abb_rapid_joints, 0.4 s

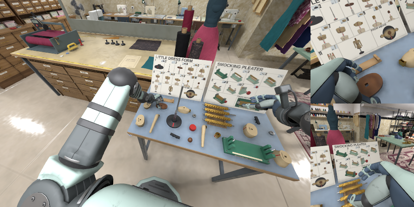R joints 159 65 55 133 70 12 35, 482 -259 317, 50 50 -70, 71 -71 0, 45, tips 12 11 104, 19 68 105, 5 68 105, -8 34 55. L joints 116 -7 -13 86 -34 14 24, 621 107 43, 3 -50 -86, -100 -4 -1, 46, tips 13 1 102, 13 -79 103, 5 -37 63, -8 -34 55. Torso joints 733. Base. Head 15 49. Camera 130 20 614, 64 18 -75, 27 -96 0
T_ROB_R: MoveAbsJ [159.2,64.7,54.9,133.1,70.3,11.9,35.0], vmax, fine, tool0;
T_ROB_R: g_MoveTo 44.8;
T_ROB_R: Set_thumb [12.4,10.7,104.3];
T_ROB_R: Set_index [19.5,67.8,104.9];
T_ROB_R: Set_middle [5.4,68.2,104.9];
T_ROB_R: Set_ring [-8.3,33.7,55.1];
T_ROB_L: MoveAbsJ [116.0,-6.7,-13.2,85.9,-33.8,14.3,23.5], vmax, fine, tool0;
T_ROB_L: g_MoveTo 46.3;
T_ROB_L: Set_thumb [12.7,0.9,102.3];
T_ROB_L: Set_index [12.8,-79.3,102.7];
T_ROB_L: Set_middle [5.0,-36.6,62.6];
T_ROB_L: Set_ring [-8.2,-33.7,55.2];
Set_torso [733.5];
Set_base [0.0,0.0,0.0];
Set_head [15.5,48.6];

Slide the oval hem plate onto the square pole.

T_ROB_R: MoveAbsJ [159.3,64.9,54.9,133.1,70.4,11.9,34.9], vmax, fine, tool0;
T_ROB_R: g_MoveTo 45.1;
T_ROB_R: Set_thumb [12.5,10.1,104.2];
T_ROB_R: Set_index [19.4,68.0,104.9];
T_ROB_R: Set_middle [5.3,68.3,104.9];
T_ROB_R: Set_ring [-8.3,33.8,54.9];
T_ROB_L: MoveAbsJ [109.8,-5.8,-12.5,79.1,-31.7,14.1,24.5], vmax, fine, tool0;
T_ROB_L: g_MoveTo 45.8;
T_ROB_L: Set_thumb [12.6,1.0,102.3];
T_ROB_L: Set_middle [4.9,-36.6,62.7];
T_ROB_L: Set_ring [-8.2,-33.5,56.1];
Set_base [0.0,-0.1,0.0];
